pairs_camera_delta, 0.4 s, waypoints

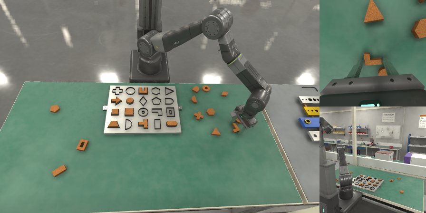R 408 106 994, -7 59 81, -36 -77 53, 62. Base. Camera 853, 7 -59 -80

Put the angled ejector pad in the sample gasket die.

position x=-1 y=+0 z=+0 rotation rx=-0.1 ry=+0.3 rz=-0.2 grip=-51
